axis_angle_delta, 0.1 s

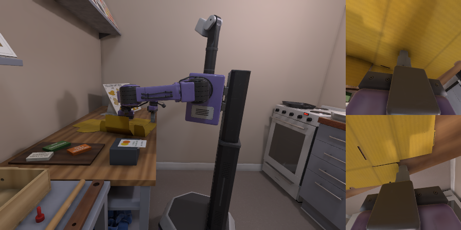R 454 -198 20, 0 1 -100, 11 -99 0, 0. L 536 56 15, 1 0 -100, -93 -36 -1, 0. Base. Camera -33 971 377, 26 -94 -23, -96 -28 7

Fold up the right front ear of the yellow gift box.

right position: 0.0 -0.1 -1.0; rotation: -0.46 0.89 0.00 0.5; gripper: 0.0
left position: 0.0 0.1 -1.3; rotation: -0.21 0.93 0.31 0.6; gripper: 0.0
